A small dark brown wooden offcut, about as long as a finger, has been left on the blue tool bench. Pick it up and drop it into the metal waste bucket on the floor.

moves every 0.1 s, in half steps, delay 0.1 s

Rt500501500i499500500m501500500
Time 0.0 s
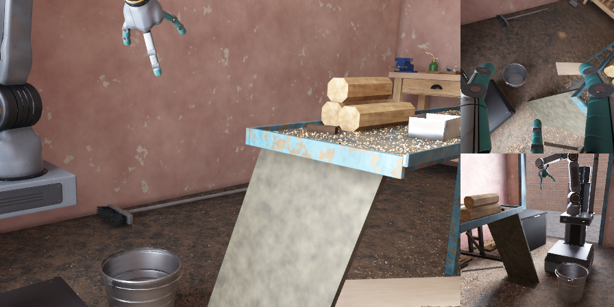C511 R455494551514568572593516467142t500418647i571541647m429541647e376435537

R510500503500502500500t500512500i490494500m510494500
R526502505498508502500
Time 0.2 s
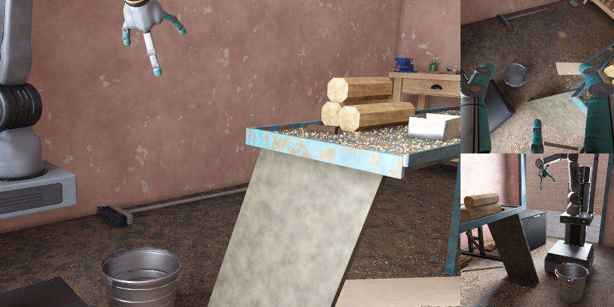C511 R455494551514568572593516467142t500419647i570540647m430540647e376435537

R549506511496514504500t500510499i491495499m509495499
R571510514494520504500t500507499i491495499m509495499
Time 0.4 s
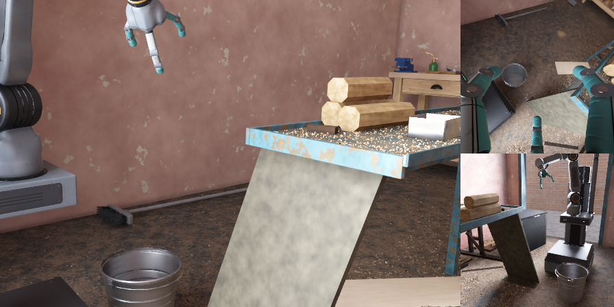C511 R457495551515569571592517465126t500429647i561535647m439535647e377435537

R589514517494526506500t500506500i490495500m510495500
R601514520494532506500t500506500i490494500m510494500
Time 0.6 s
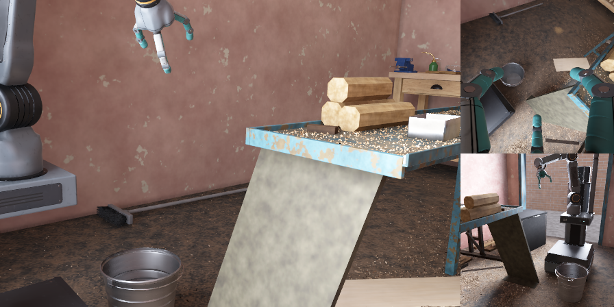C511 R463496553518570569590518459115t500433646i556533646m444533646e379435536

R607516522494534506500t500506500i489494500m511494500
R609516522496536506500t500507500i490494500m510494500
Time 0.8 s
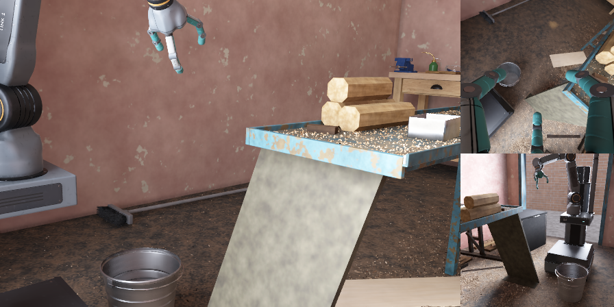C511 R472497554522572566585519451104t500437647i550529647m450529647e383436536

R611516522494536506500t500508500i490494500m510494500
R611516522494536506500t500508500i490494500m510494500
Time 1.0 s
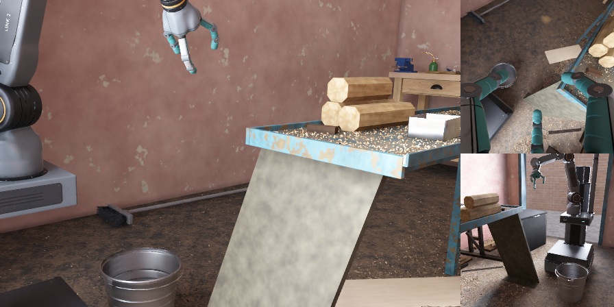C511 R481499556527574562580520443091t500441646i544526647m456526647e388437536

R611516522492536504500t500509500i491494500m509494500
R609516522492536502500t500509500i496497500m504497500
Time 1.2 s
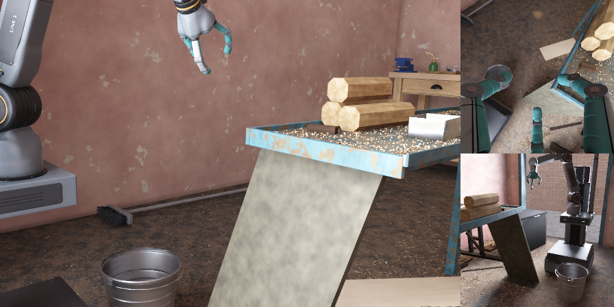C511 R491500557531576558573520435079t500446646i538522647m462522647e394439536

R609516522492534502500t500511500i496498500m504498500
R609518522490532501500t500504500i499500500m501500500
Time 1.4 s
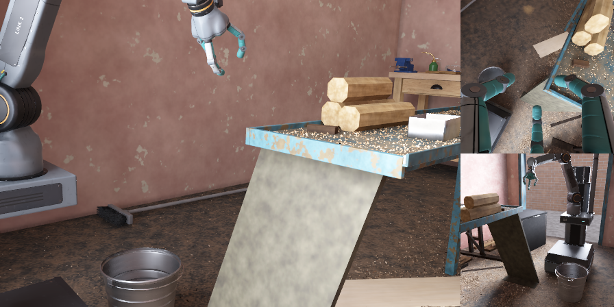C511 R500502559536577552566519427070t500452647i536520647m464520647e399440537

R609518522488532499500t500503500i493496499m507496499
R607520524486530497500t500505500i499499500m501499500
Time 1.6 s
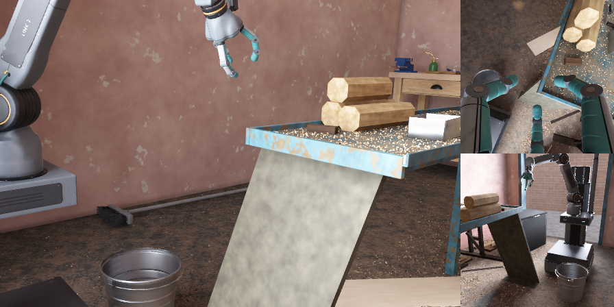C511 R509503561539579547559517421066t500456647i534520647m466520647e405443538

R605520524484530495500t500505500
R605522522482528495500t500501500i501500500m499500500
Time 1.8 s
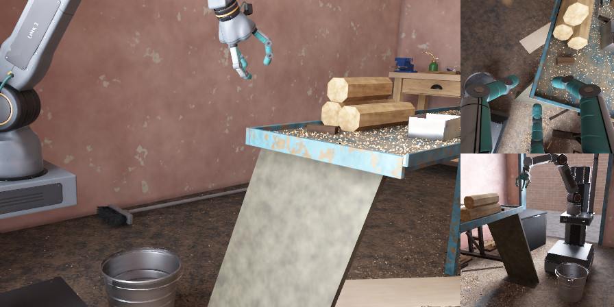C511 R518505562543581540552514416060t500459647i532518646m468518646e411446540

R605522522480528493500t500502500i501501500m499501500
R605524522478528491500
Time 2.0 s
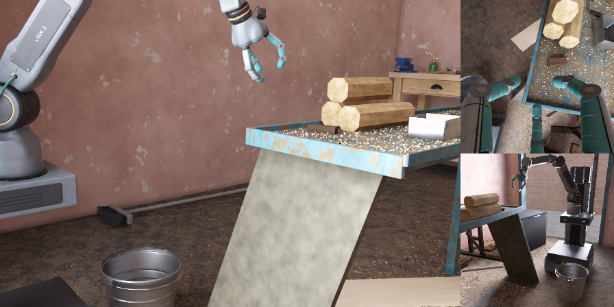C511 R527507564547582532545509411061t500460647i533518646m467518646e418449542

R603528522479528489500
R603530522479530489500
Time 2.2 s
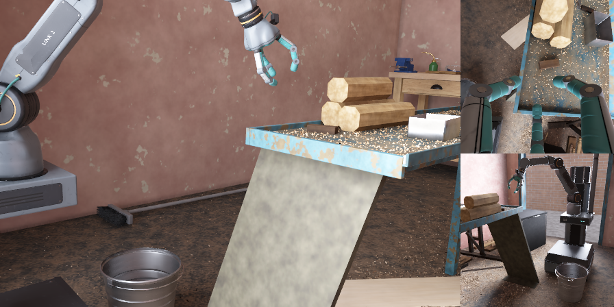C511 R536509566550583523538503408061t500461647i533519646m467519646e424454545

R601534522479530487500
R599536521479532485500
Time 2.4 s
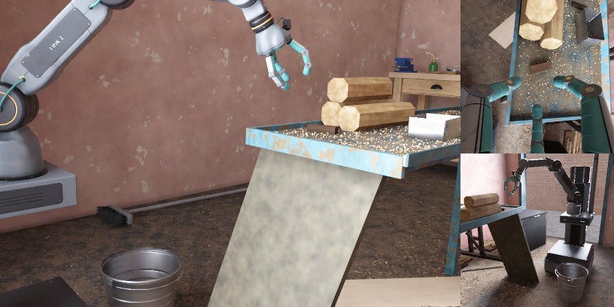C511 R545512567554583514530496405061t500462647i533519646m467519646e431460548

R593542521479532481500
R587546519479534481500
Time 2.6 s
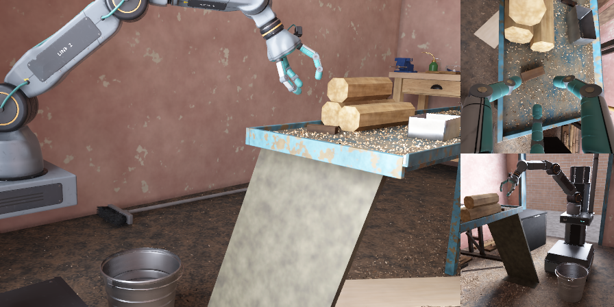C511 R553515569558581504522490403061t500462647i533519646m467519646e437467553

R575552518481534481500
R563554516483532481500
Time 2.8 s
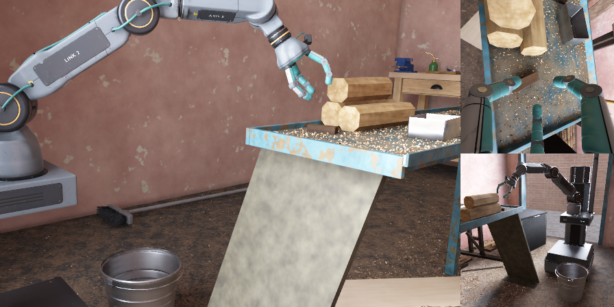C511 R560520570562578494512483402061t500462647i533519646m467519646e443475557

R545552511487528485500
R532544506489522487500
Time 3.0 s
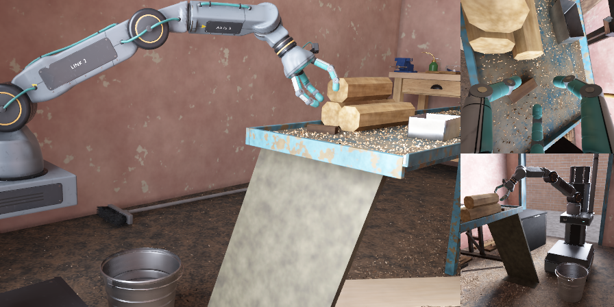C511 R565524571564575485502478402061t500462647i533519646m467519646e448483561

R520534503492516492500
R510522503496512494500
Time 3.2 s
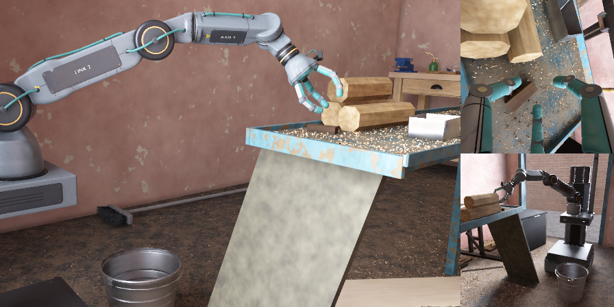C511 R568528571565572479495476403061t500462647i533519646m467519646e451490564

R504512500
hold
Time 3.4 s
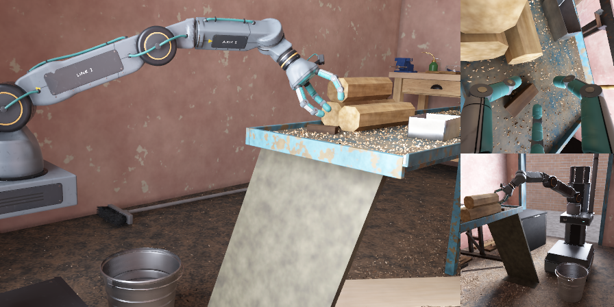C511 R569530571566571476492475404061t500462647i533519646m467519646e452494566

hold
R500498500498500500500
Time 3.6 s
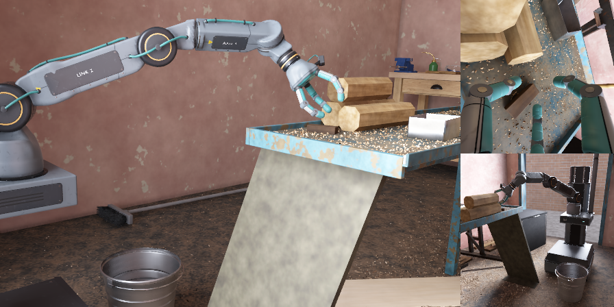C511 R569530571566571475491475404061t500462647i533519646m467519646e452494566

hold
hold
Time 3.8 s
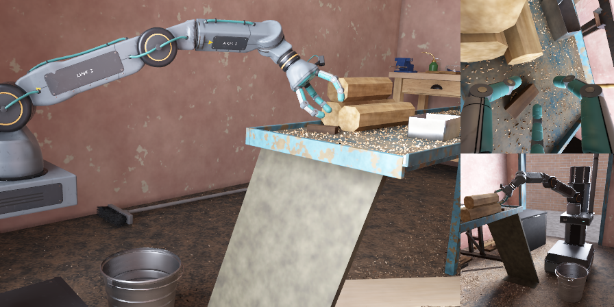C511 R569530571566571475491474404061t500462647i533519646m467519646e452494566

hold
R497506490502502502500
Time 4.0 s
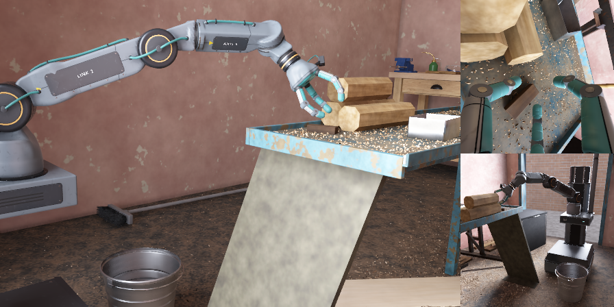C511 R569530571566571475491474404061t500462647i533519646m467519646e453495566

R493516480502504506500
R493530478503504510500
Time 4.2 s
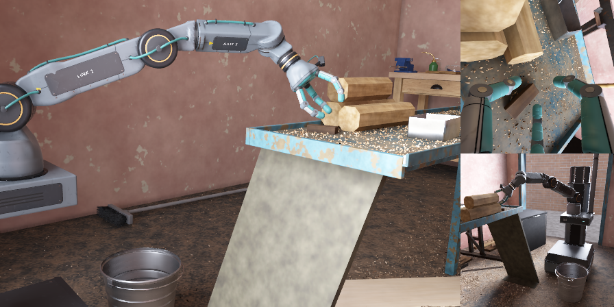C511 R569531571565571474490474404061t500462647i533519646m467519646e453495566

R495542482503504512500
R497544488503504510500
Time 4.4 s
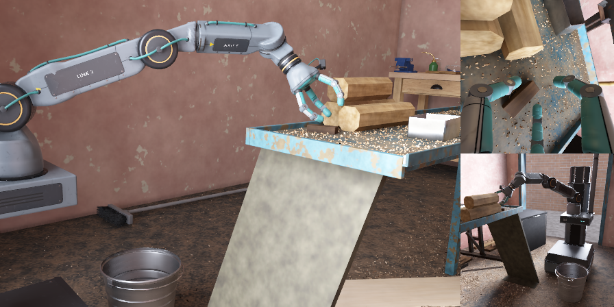C511 R569534569563574474490475404061t500462647i533519646m467519646e453496565

R496538492502502508500
R496526496500502506500
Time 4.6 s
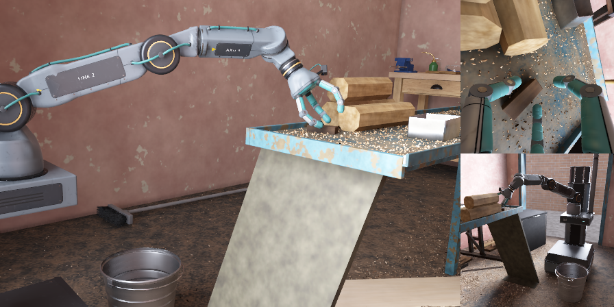C511 R568538568560576474490475404061t500462647i533519646m467519646e455499565

R498514498500500504500
R498506498
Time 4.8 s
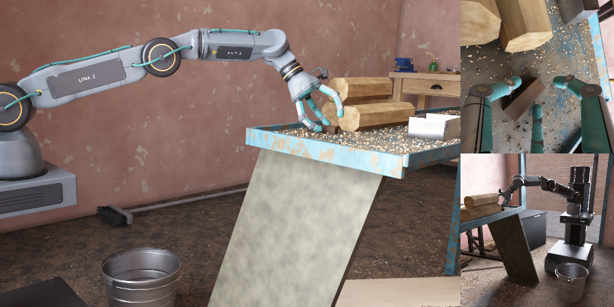C511 R568540568559577474490475404061t500462647i533519646m467519646e455501565

R498502498500500502500
hold
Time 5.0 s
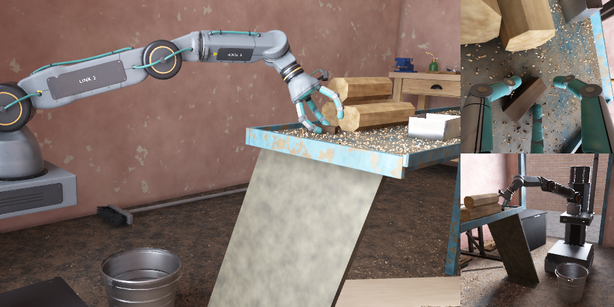C511 R568541568558577474490475404061t500462647i533519646m467519646e456502565

hold
hold
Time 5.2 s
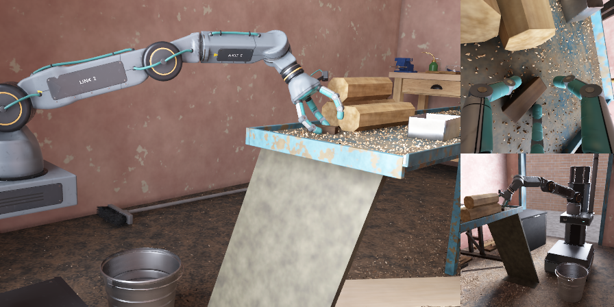C511 R568541567558577474490475404061t500462647i533519646m467519646e456503565

hold
Rt500512500i490494500m510494500
R498498502
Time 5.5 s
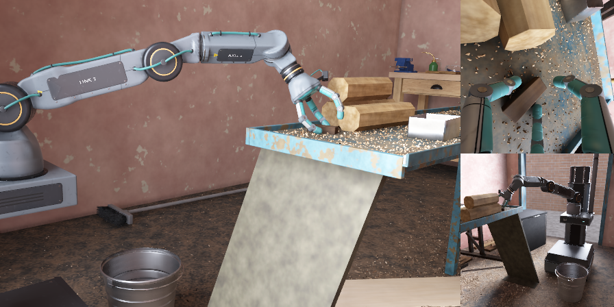C511 R568541567558577474490475404061t500462647i533519646m467519646e456503565

R496500502t500512500i490494500m510494500
Rt500505500i493496500m507496500
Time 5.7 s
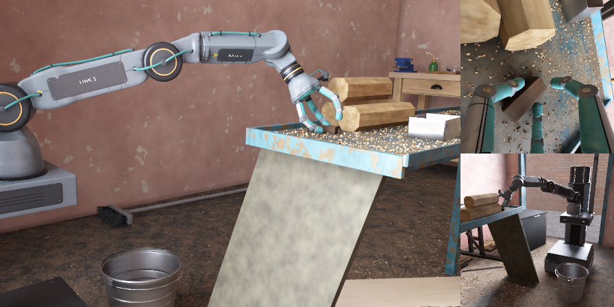C511 R568541568558577474490475404045t500470647i527516647m473516647e456503565

Rt500504499i495497499m505497499
R496498500t500507497i492495496m508495496
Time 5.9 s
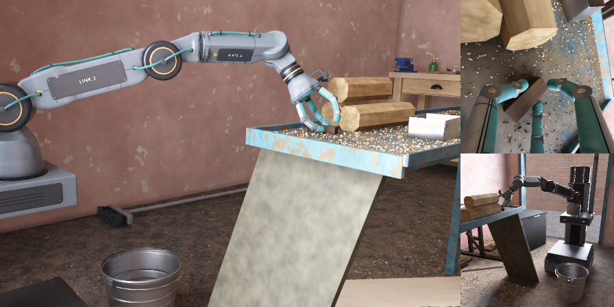C511 R568542568558577474490475404036t500475647i522513647m477513647e456502565

R496494500t500509496i491495495m510494495
R496486500500500498500
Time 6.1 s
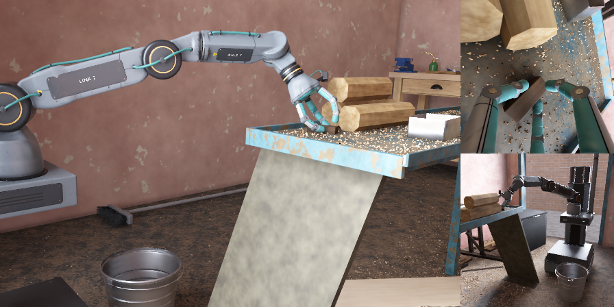C511 R568542568558577474490475404031t500476646i519511645m479513646e456502565

R496474500t500508497m508492496
R496462500500500496500i498499500m507490497
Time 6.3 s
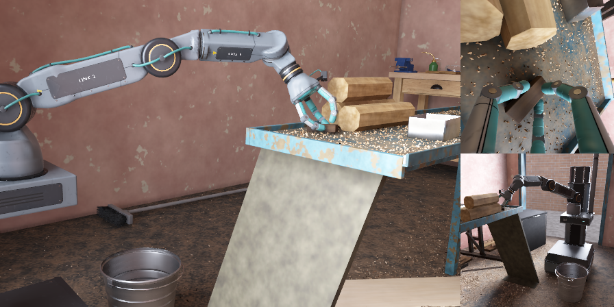C511 R568541568558577474490475404025t500477645i514508642m481514645e455500565

R492446502502500494500
R488434503502498494500
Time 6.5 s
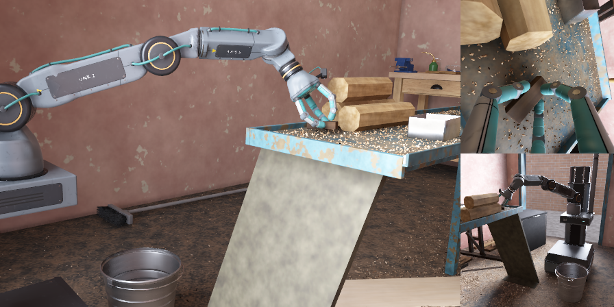C511 R567539568559577474490475404024t500477645i512507642m481514645e455499565

R480428507
R475430509
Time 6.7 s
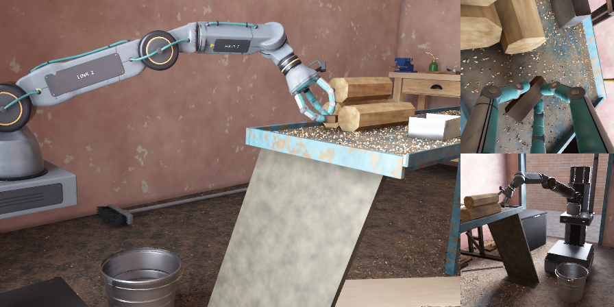C511 R567534568560576475490476404024t500477645i512507642m481514646e453495565

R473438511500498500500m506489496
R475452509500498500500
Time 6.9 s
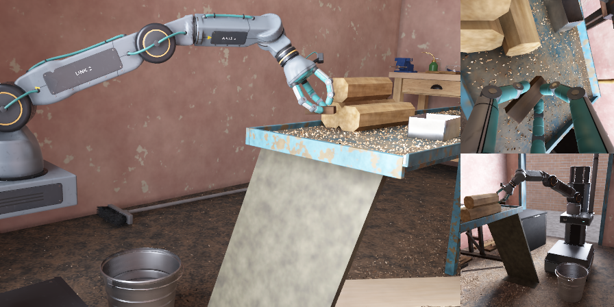C511 R565528569561575475490476403024t500477645i512507642m481514646e451491565

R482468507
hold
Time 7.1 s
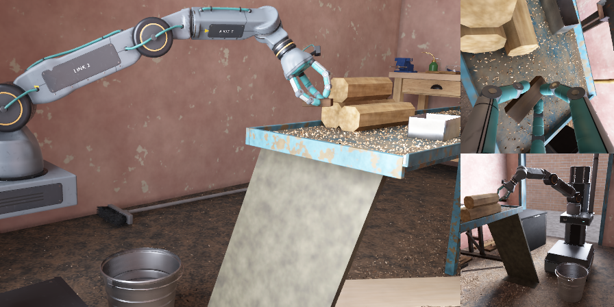C511 R563523570561575476491476403024t500477646i512507642m481513646e449488565

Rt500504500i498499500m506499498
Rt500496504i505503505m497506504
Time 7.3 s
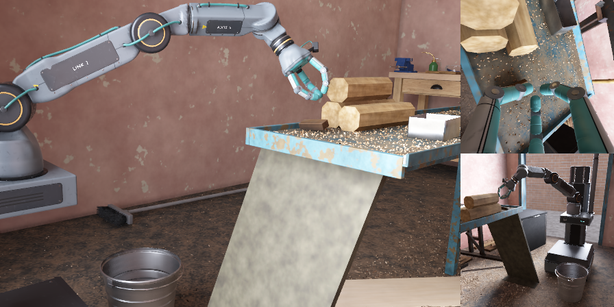C511 R562522570561575476491476403013t500484643i512507642m486504643e448486565

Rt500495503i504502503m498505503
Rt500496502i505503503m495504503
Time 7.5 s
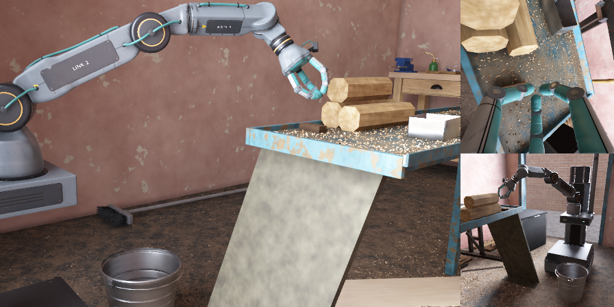C511 R562522570561575476491476403012t500484644i512507643m488506643e448485565

Rt500496501i505503501m495503502
Rt500486500i514508501m486508501
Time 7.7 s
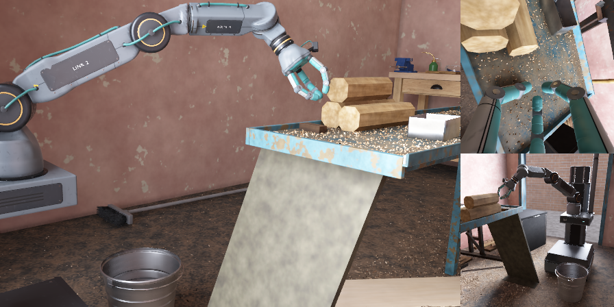C511 R562522570561575476491476403020t500480646i515509646m485509645e448485565

R498496500t500482501i517510501m483510501
Rt500485500
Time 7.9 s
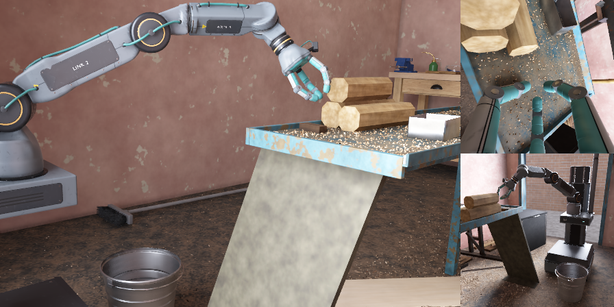C511 R562522570561575476491476403030t500476647i520511646m480511647e448485565

Rt500493500
hold
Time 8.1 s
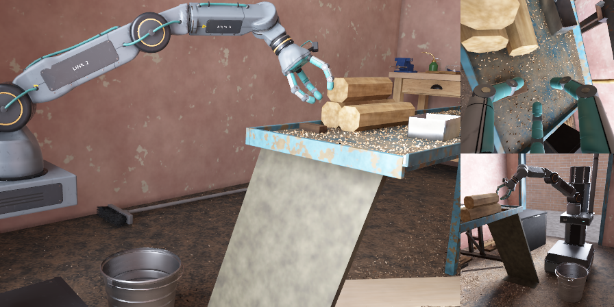C511 R562522570561575476491476403055t500464647i530518647m470518647e448485565

hold
hold
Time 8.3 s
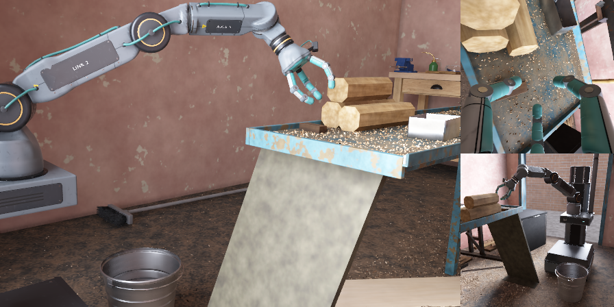C511 R562521570561575476491476403061t500462647i533519647m467519647e448485565

hold
hold
R498496498
R498494498
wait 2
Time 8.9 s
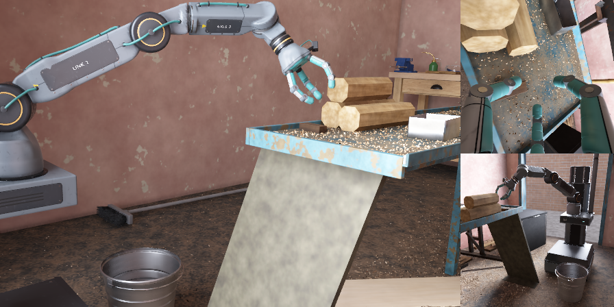C511 R562521570561575476491476403061t500462647i533519647m467519647e448485565

hold
R502514504500504500500
R504532508500508500500
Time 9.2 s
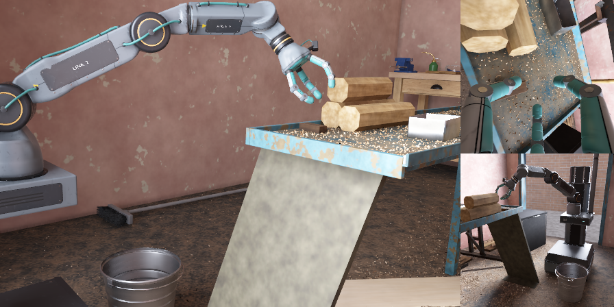C511 R562521570561575476491476403061t500462647i533519647m467519647e448485565

R503552510502516500500
R502560506502524500500
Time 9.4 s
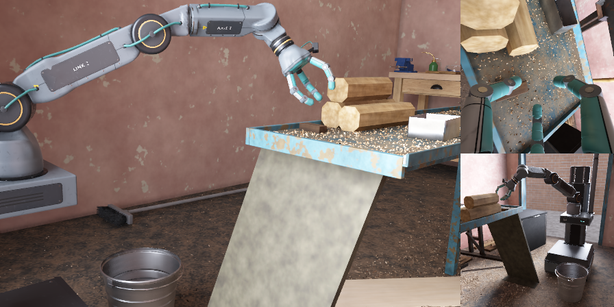C511 R562523571561575475489476403061t500462647i533519647m467519647e449487566

R500566504502528500500
R500566502500526500500
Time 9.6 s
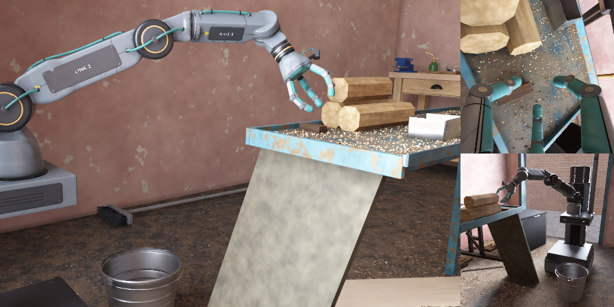C511 R562528572559576472484477404061t500462647i533519647m467519647e450491567

R500558500500518500500
R498546500498510502500
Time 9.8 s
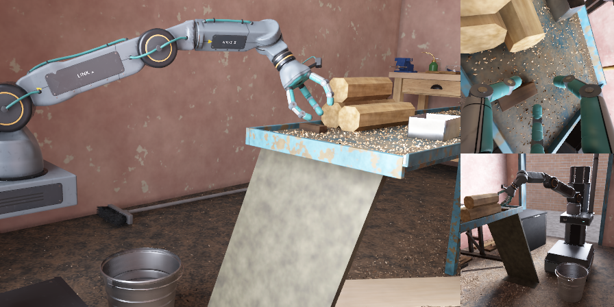C511 R562534572556576467476477406061t500462647i533519647m467519647e452496569

R498530498
R498518500498502504500
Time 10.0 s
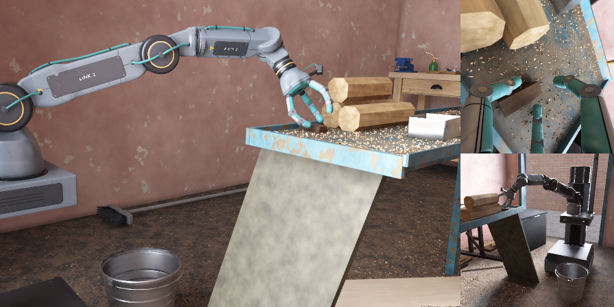C511 R562539572555576465472477407061t500462647i533519647m467519647e453499570

hold
R498504500
